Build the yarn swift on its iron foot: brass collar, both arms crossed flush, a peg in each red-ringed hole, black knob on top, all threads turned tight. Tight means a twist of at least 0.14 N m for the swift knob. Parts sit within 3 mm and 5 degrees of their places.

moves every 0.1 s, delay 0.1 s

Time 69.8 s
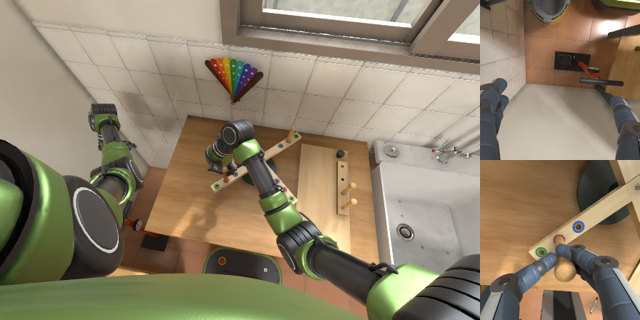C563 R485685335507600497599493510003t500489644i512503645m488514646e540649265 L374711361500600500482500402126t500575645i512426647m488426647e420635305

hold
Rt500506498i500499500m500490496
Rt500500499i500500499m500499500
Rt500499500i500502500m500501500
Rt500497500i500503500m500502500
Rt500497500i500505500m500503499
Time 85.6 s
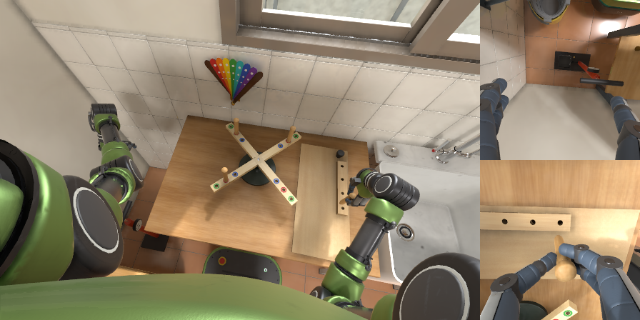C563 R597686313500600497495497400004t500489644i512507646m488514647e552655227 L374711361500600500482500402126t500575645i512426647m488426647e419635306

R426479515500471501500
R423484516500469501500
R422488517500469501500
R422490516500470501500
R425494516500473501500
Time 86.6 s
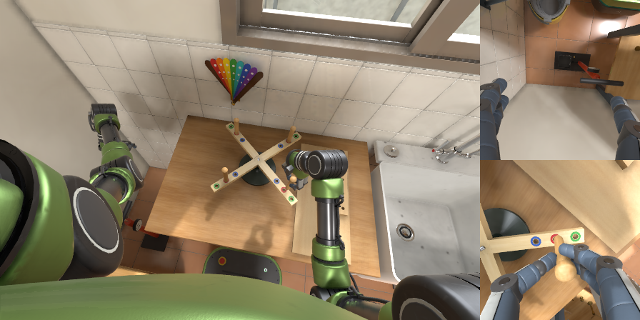C563 R545679324503600497557496418004t500489644i512507646m488514647e557655231 L374711361500600500482500402126t500575645i512426647m488426647e419635305

R497502500
hold
Rt500513494i500491496m500484493
hold
hold
R502501501497500500500
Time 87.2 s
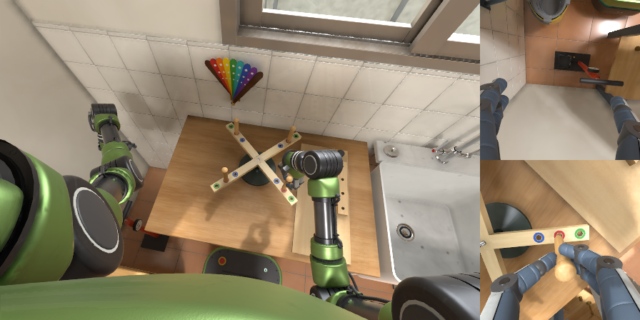C563 R543680324502600497558496418004t500489644i512507646m488514647e557655231 L374711361500600500482500402126t500575645i512426647m488426647e419635305

R502503502494500499500
R502506503494500499500
R502510501
R501513500
R501514498
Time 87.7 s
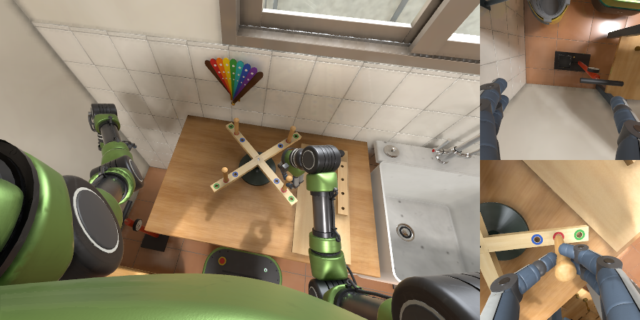C563 R543682325503600492558491419004t500489644i512507646m488514647e557655235 L374711361500600500482500402126t500575645i512426647m488426647e419635305

R501511498
hold
hold
hold
hold
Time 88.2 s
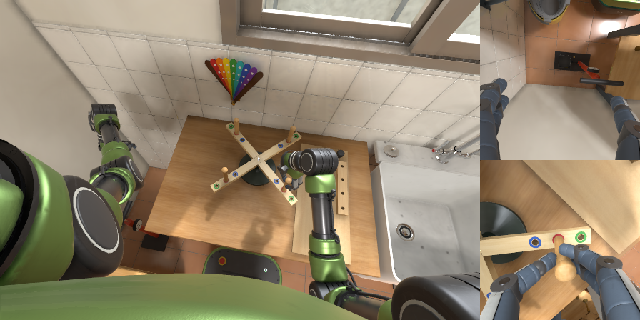C563 R543685325503600491558491419004t500489644i512507646m488514647e557655234 L374711361500600500482500402126t500575645i512426647m488426647e419635305

Rt500510496i500494498m500487495
Rt500503499i500498500m500496499
Rt500499500i500501500m500501500
Rt500498500i500502500m500502500
Rt500497500i500504500m500503500
Rt500496500i500505500m500503500
Rt500487500i500518500m500512499
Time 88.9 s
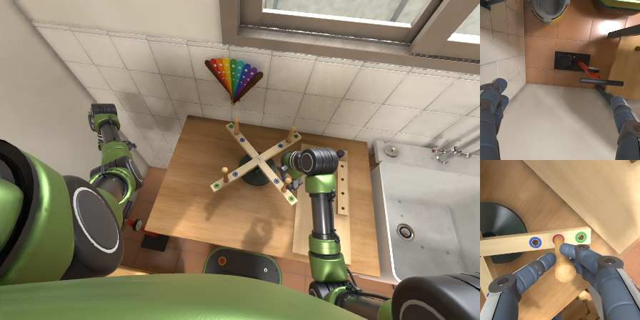C563 R543685325503600491558491419010t500486645i512509646m488517647e557655234 L374711361500600500482500402126t500575645i512426647m488426647e419635305

R500498499t500480500i500524500m500519499
R500489499i500520500m500514499
R502479500t500490500m500508500
R511474505500498500500
R523477513501496499500
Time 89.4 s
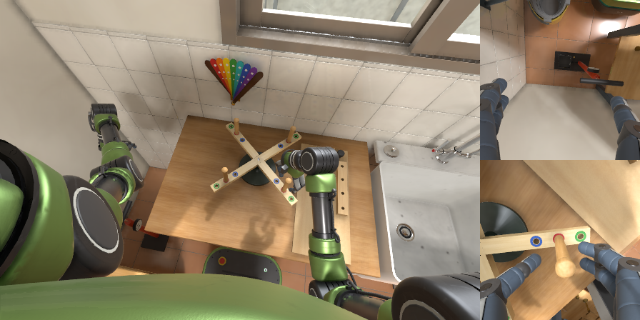C563 R543683325503600492558491419049t500466645i512532646m488533646e557655235 L374711361500600500482500402126t500575645i512426647m488426647e419635305

R540489524502491498500
R555503535503487497500
R565514541504484496500
R570521544506481496500
R571524544507479496500
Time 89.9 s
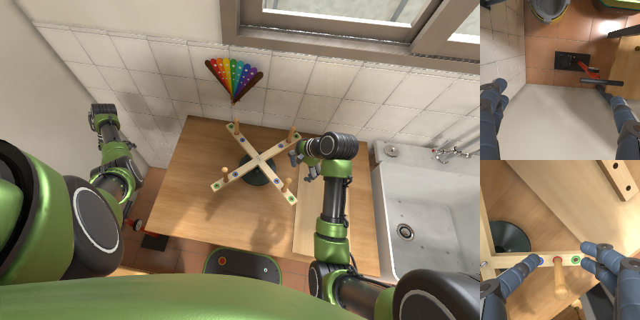C563 R558680335506600495567492426051t500466645i512534646m488534647e558655246 L374711361500600500482500402126t500575645i512426647m488426647e419635305

R571526543508477496500
R571526543508476496500
R571527543509476496500
R571528544509477496500
R570529543508479497500
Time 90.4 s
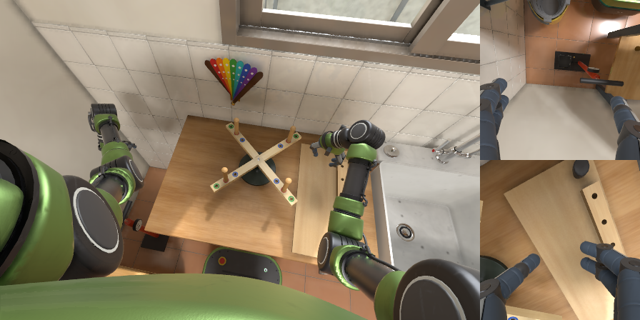C563 R586690353511599506586494449051t500466645i512534646m488534647e567651261 L374711361500600500482500402126t500575645i512426647m488426647e419635305

R567530541507481498500
R561530537506484498500
R548529529505488499500
R533525519504492499500
R518517510
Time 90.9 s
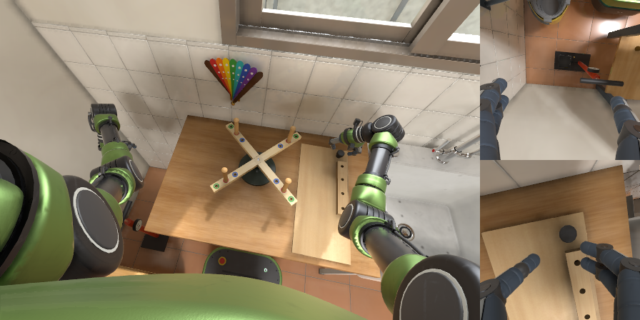C563 R611702370511598518596495471051t500466645i512534646m488534647e581641278 L373711361500600500482500402126t500575645i512426647m488426647e419635305

hold
hold
R501500499
hold
hold
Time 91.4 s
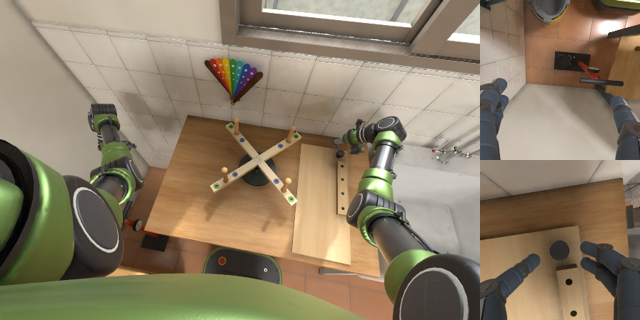C563 R615706373511597520597495475051t500466645i512534646m488534647e584637282 L374711361500600500482500402126t500575645i512426647m488426647e419635305

R500507499500503500500t500503500i500497500m500497500
R499515500500507500500
R499522500500508500500m500497500
R499524500t500504500i500497500m500496500
R500523499t500510498i500492499m500492499
R500520498t500500501i500499500m500499500
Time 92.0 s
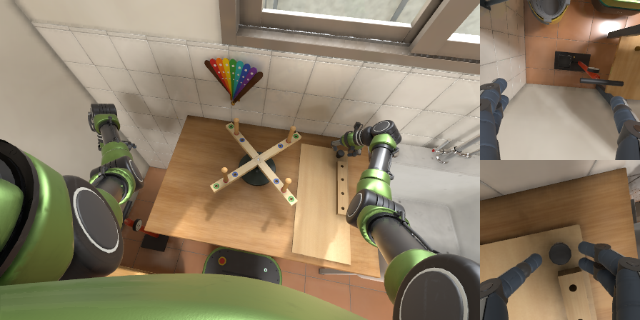C563 R615712373512597519595495468045t500469645i512531646m488531647e584637283 L374711361500600500482500402126t500575645i512426647m488426647e419635305

R500514498501501500500m500502500
Rt500495501
hold
R500500499500500500500
R500499499
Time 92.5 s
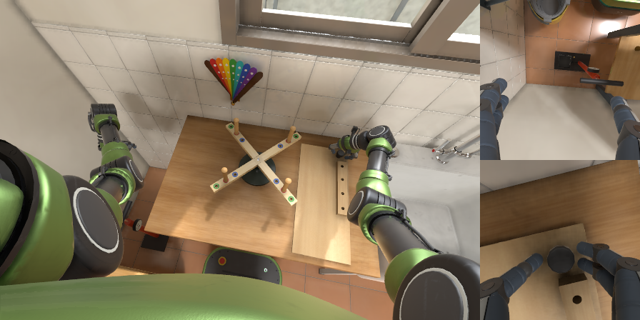C563 R615718373512597520594495467043t500469646i512529646m488530646e585636284 L373711361500600500482500402126t500575645i512426647m488426647e419635305

hold
hold
hold
R500498499
hold
hold
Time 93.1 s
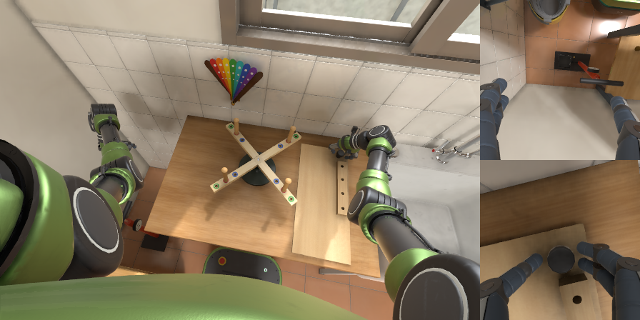C563 R615717373512597520594495467044t500469645i512530646m488530646e585636284 L374711361500600500482500402126t500575645i512426647m488426647e419635305

R500499499
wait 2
Rt500505500i500496500m500495500
R500499499500501500500
Rt500505500i500496500
R500499499500500500500t500505500i500496500m500495500
Rt500505500i500496500m500495500
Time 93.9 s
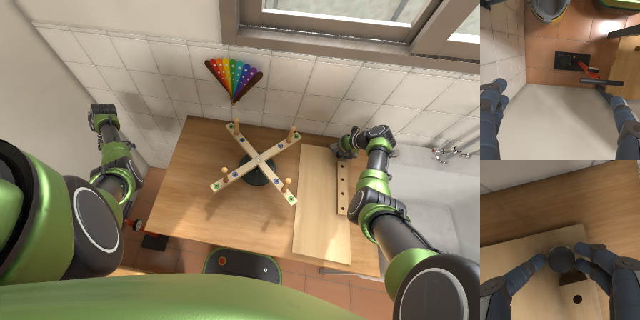C563 R615717373512597519594495466035t500474645i512526646m488526646e585636284 L374711361500600500482500402126t500575645i512426647m488426647e419635305

Rt500505500i500496500
Rt500505500i500496500m500495500
Rt500499500i500496500m500501500
Rt500502499i500499500m500499499
Rt500506498i500497499m500495499
Rt500511496i500495498m500492498
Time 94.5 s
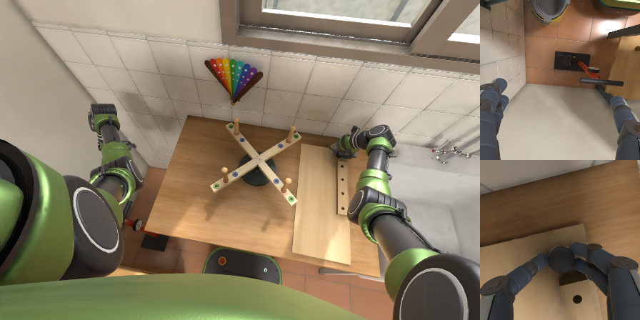C563 R615717373512597519594495467028t500477646i512522647m488523647e585636284 L374711361500600500482500402126t500575645i512426647m488426647e419635305

Rt500508498m500494499
hold
R500495499m500494498e501494502 L500494499e500494502
R500487499e501487502 L500487499e500487502
R500478499e500479501 L500477499e500479501
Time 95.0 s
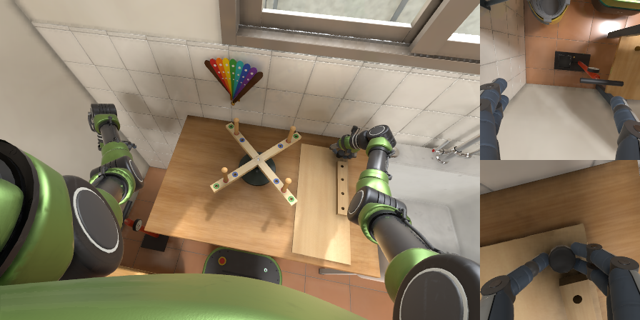C563 R615717373512597519594495467026t500479645i512522646m488522647e585636284 L374711361500600500482500402126t500575645i512426647m488426647e419635305

R500469498e500475500 L501469498e500474501
R500466498e500472500 L501466498e501472500
R500467498e500471501 L501467498e500471501
R500469498e501470502 L500469499e500470502
R500471499e501470502 L500471499e499470503
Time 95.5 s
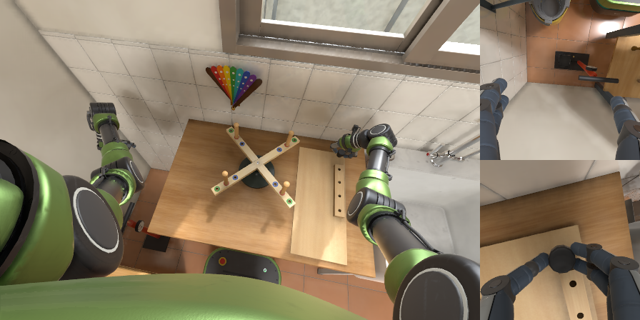C563 R615716373512597520594495467026t500479645i512522646m488522646e584637283 L374710360500600500482500402126t500575645i512426647m488426647e419636304

R500473499e501470503 L500472499e499470503
R500473499e501470503 L500473499e499470502
R500476499e502469504 L501476499e499469503
R500482499e502473504 L501482499e499474504
Re502482504
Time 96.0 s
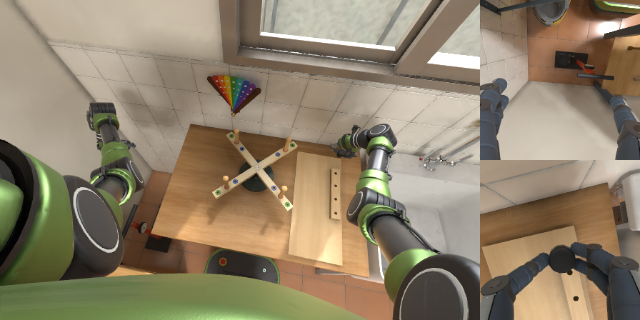C563 R615716373512597519594495467026t500479645i512522646m488522646e584637283 L373710360500600500482500402126t500575645i512426647m488426647e419635304

hold
hold
hold
hold
L500499498
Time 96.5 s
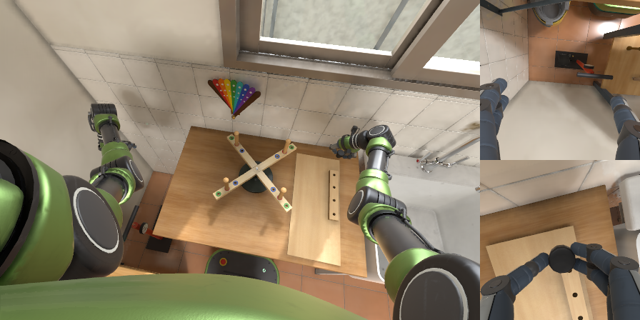C563 R615717373512597519594495467026t500479645i512522646m488522646e585636284 L374711361500600500482500402126t500575645i512426647m488426647e419635305

hold
R493499497500498500500
R481499495500494500500
R462499491500485500500
R443498488500476500500
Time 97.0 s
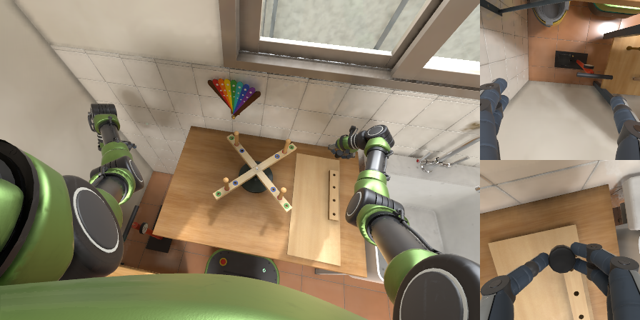C563 R612717373512597520595495470026t500479645i512522646m488522646e584637283 L373711360500600500482500402126t500575645i512426647m488426647e419635305

R428498485500465500500
R419498483501457500500
R415498483501450500500
R414498483501446500500t500509497i500494498m500493498
R414498483502443499500t500510497i500493498m500492498
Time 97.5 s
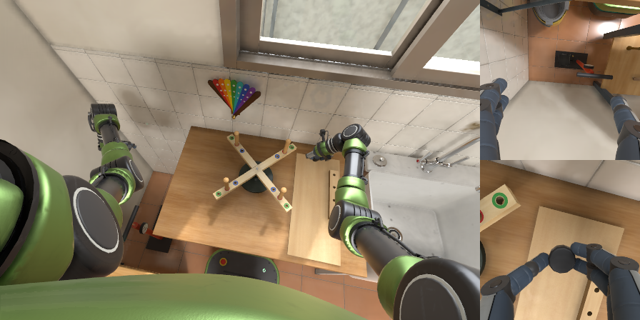C563 R583717368501597524598494521026t500479645i512521646m488522646e573643278 L374711361500600500482500402126t500575645i512426647m488426647e419635305

R414498483503442499500
R414498483503442499500
R413498483503444499500m500491498
R415498483501450499500
R418498484497456500500
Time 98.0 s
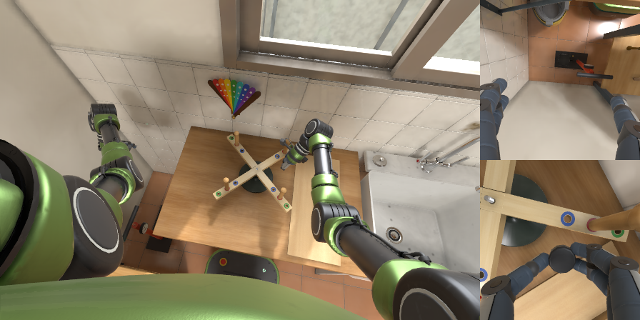C563 R548716361485596522555490583025t500479645i512521646m488522646e562644278 L374711361500600500482500402126t500575645i512426647m488426647e419635305

R429497487496466500500
R444498489496475500500
R464498492497485500500
R481499494
hold
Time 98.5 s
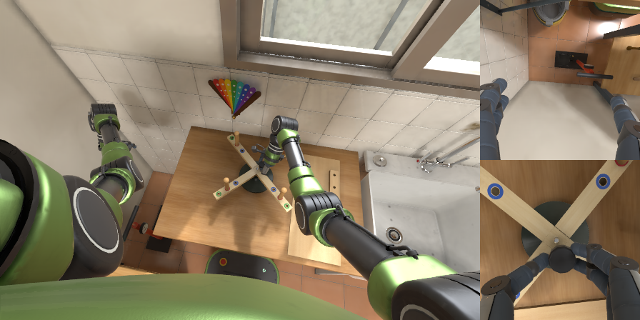C563 R524716357479597511518493598025t500479645i512521646m488522647e551641284 L374711360500600500482500402126t500575645i512426647m488426647e420635305

hold
hold
hold
hold
R499499500
R497499500
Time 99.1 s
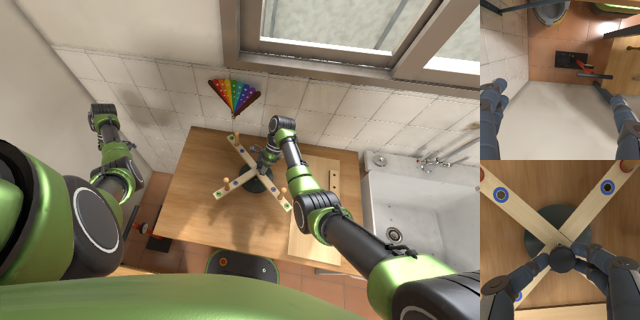C563 R523716356479597510516494598025t500479645i512521646m488522647e550640285 L374711361500600500482500402126t500575645i512426647m488426647e419635305

R495499500500500499500
R494500499
R493501499
R494502499
R496502500
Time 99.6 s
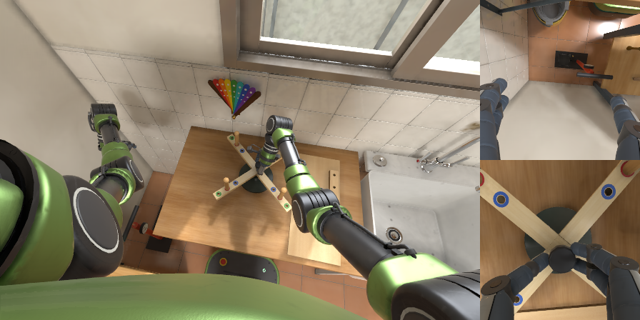C563 R521716357479597510516494598025t500479645i512521646m488522647e549640285 L374711361500600500482500402126t500575645i512426647m488426647e419635305

R499503499
R501504499
R501506498
R501506499
R501506499
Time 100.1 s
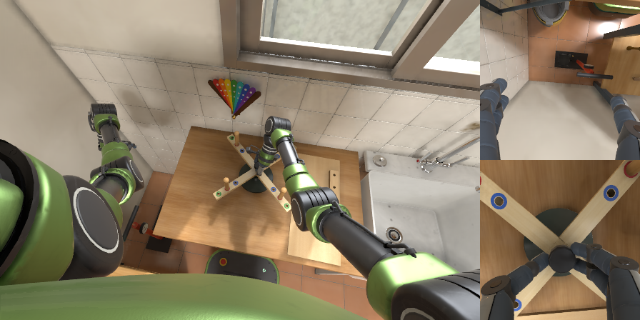C563 R520718357480597509516494598025t500479645i512521646m488522647e549639286 L374711361500600500482500402126t500575645i512426647m488426647e419635305

R501506499
hold
R501502499
R501499499
hold
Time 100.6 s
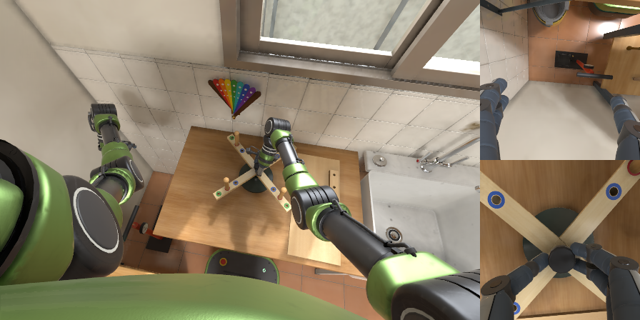C562 R520720357479597510516494598025t500479645i512521646m488522647e548638288 L374711361500600500482500402126t500575645i512426647m488426647e419635305

hold
hold
hold
hold
R500499499500513500500
R500500499500529500500
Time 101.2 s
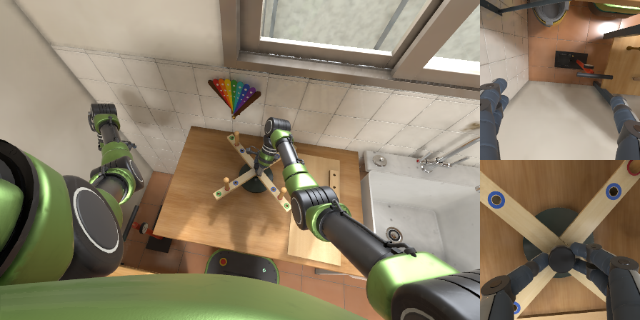C563 R520720357480597510517494598025t500479645i512521646m488521647e548639287 L374711361500600500482500402126t500575645i512426647m488426647e419635305

R499500498500549500500
R498500498500564500500
R498500498500574501500
R498500499501579501500
R497500500501582501500
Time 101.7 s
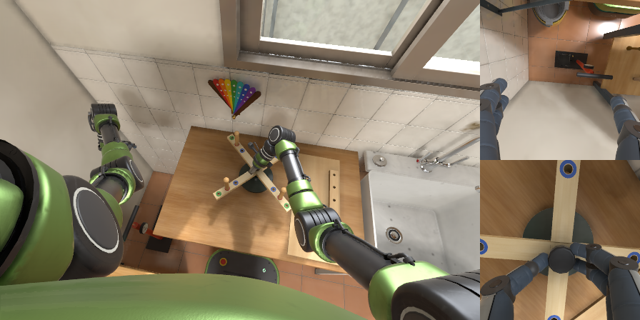C562 R520720357492598521577493563025t500479645i512521646m488521647e551646275 L374711361500600500482500402126t500575645i512426647m488426647e419635305

R497500500501582501500
R498500501501579502500
R498500501502575502500
R499500501502571502500
R499500501502567501500
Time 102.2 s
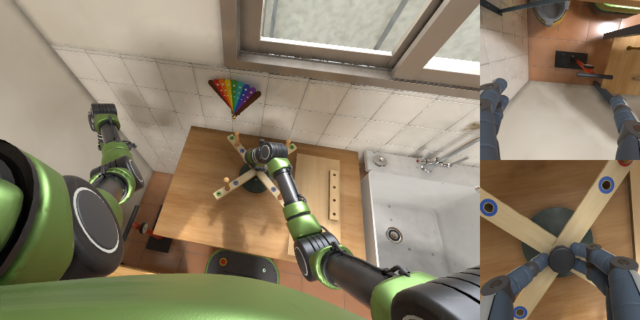C563 R519720358515598517593492463025t500479645i512521646m488521647e551652260 L374711361500600500482500402126t500575645i512426647m488426647e420635305

R499499501502556501500
R499499501502540500500
R500499500502523500500
R500499500
R500499499501505500500
